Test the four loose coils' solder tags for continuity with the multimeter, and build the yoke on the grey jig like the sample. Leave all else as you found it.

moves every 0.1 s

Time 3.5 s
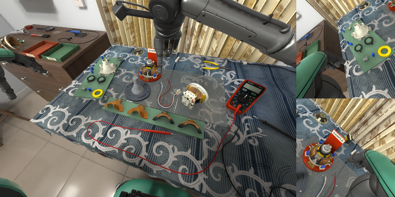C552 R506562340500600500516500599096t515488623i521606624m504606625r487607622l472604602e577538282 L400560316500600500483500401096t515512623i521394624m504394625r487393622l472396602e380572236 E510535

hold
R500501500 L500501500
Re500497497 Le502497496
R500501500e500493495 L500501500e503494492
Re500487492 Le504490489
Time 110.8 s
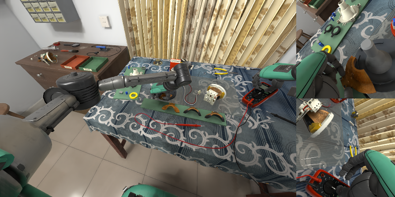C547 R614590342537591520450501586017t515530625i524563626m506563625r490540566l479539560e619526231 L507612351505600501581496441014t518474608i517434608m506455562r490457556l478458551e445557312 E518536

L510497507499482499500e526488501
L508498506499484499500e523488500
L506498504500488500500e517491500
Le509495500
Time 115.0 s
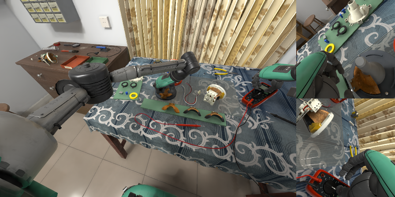C547 R614590342537591520450501586017t515530625i524563626m506563625r490540566l479539560e619526231 L512607357506600501592495462021t517479607i517428608m506457574r490460566l479461559e456550313 E518536

hold
hold
Rt500499500i500502501m500499500
Rt499490501i499513502m499493496
Rt499475502i497528502m499482477
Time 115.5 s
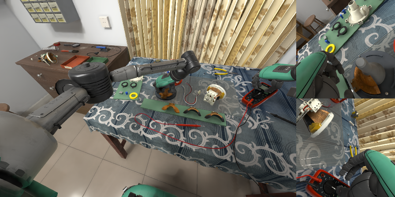C547 R614590342537591520450501586021t515528625i524567627m506561624r490540566l479539560e619526231 L512607357505600501592495462021t517479607i517428608m506457574r490460566l479461559e456550313 E518536

Rt500465499i495535498m500482461
Rt501468497i495528496m501489462
Ri494515496m501499475
Rm501501488
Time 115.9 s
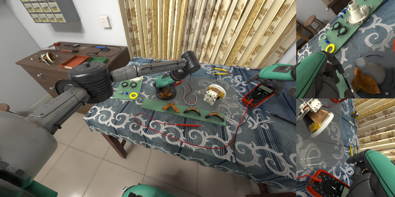C547 R614590342537591520450501586068t515490624i517604624m506543580r490540566l479539560e619526231 L512607357505600501592495462021t517479607i517428608m506457574r490460566l479461559e456550313 E518536

hold
Rm500500498
R496500498500499501500t500510501i500495501 L497498500500503500500t500502500i500498500
R488501496499497501500t500515501i500489501 L493497500500509500500
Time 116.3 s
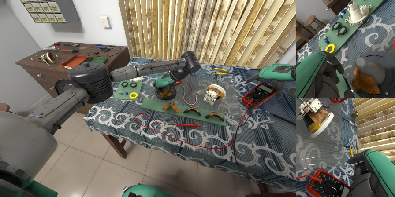C547 R613590342536591520449501586068t515490624i515604624m506544574r490540566l479539560e619526231 L512607357505600501592495461022t517479607i516427608m506457574r490460566l479461559e456550313 E518536

R477502491498493503500t500514498i500488501 L488496501500515500500e476493505
R465504487497489504500t500511493i500487495 L485496501500519500500e472491505
R457505484496487506500t500512486i500487487 L484495502500520500500
R452505483496486506500t500510485i501487483 L485495502500520500500
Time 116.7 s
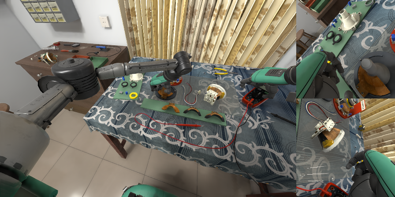C547 R601592337529593521439501579039t516510617i515584619m506543574r490540566l479539560e620527229 L506605358505600500580495440024t517480607i516426608m506457574r490460566l479461559e445547314 E518536

R450506482495485506500t501509489i501490488 L485496501500521501500
R449507482494485506500t500504497i500497499m500500499r500500499l500500499e499501504 L485496501500521501500
R449506482494485506500t500500499i500501499m500500499r500501500l500499500e498500507 L484495502500521500500
R449506482494485505500t500502499i500498498m500500501e497501510 L484495502500520500500
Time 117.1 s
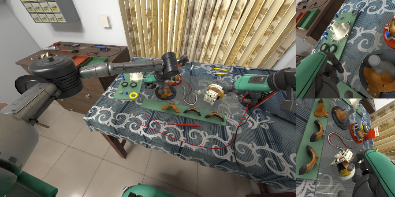C547 R583594331519596519426501567027t516517607i516576610m506544574r490540566l479539559e619528230 L501604358504600498563496422024t517480607i517426608m506457574r490460566l479461559e432545313 E518536

R449506483494485505500t501508498i502491496m500500499r500500499l500500499e496503513 L484495502500520500500
R449506483493485505500t500501500i500498500m500500501r500499500l500501500e495501515 L485495501500520500500
R450507482493485505500t500499500e494502517 L485495501500520500500
R449506483493485505500m500500501r500500501l500500501e493503519 L485496501501521501500
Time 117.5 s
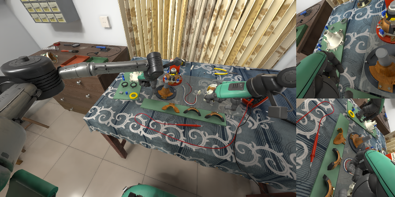C547 R560597322508599513412501547023t516520607i516573608m506543574r490540566l479539559e618528236 L494602358503600497535496407024t517480607i517426608m506457574r490460566l479461559e420543311 E518536

R449507483493485505500e491504522 L485496502501521501500
R449506483493485505500e489504524 L484496501500520500500
R449506483493485504500e487505525 L484495501500520500500
R449506483493485503500e484505528 L484495501500520500500
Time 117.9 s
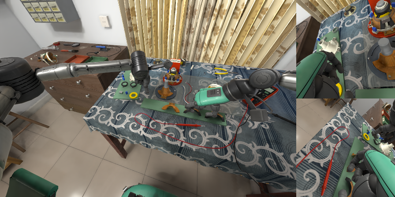C547 R542599316501600505405499530025t516519606i516574608m506543575r490540566l479539560e613530245 L489601359502600496511496401024t517480607i517426608m506457574r490460566l479461559e409541306 E518536

R450506484493486503500e482506529 L485495502500521500500
R453507484493487503500e480507529 L485496502500520500500
R461505487494489502500 L485495502501520500500
R471503491496491501500 L485495501501520500500
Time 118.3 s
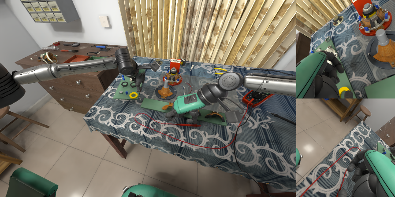C547 R521602308498600495401498510025t516519606i516574608m506543575r490540566l479539560e606532256 L482599359501600497480497402024t517480607i517426608m506457574r490460566l479461559e400540300 E518536

R483502494498495501500 L484496501500521500500
L484495501500521500500
R499500499 L484495501500521499500
R500499500500500500500 L485495501501520499500
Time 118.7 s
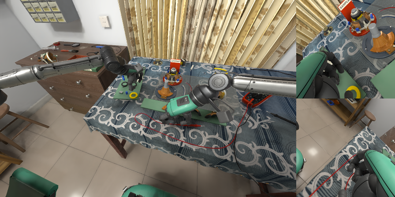C547 R517603307497600493400498506025t516519606i516574608m506543575r490540566l479539560e603533259 L476597360500600497453497412024t517480607i517426608m506457574r490460566l479461559e393539294 E518536

L485496501501520500500
L485496501500521500500
R501500500 L484496502500521500500
L485495502500521500500
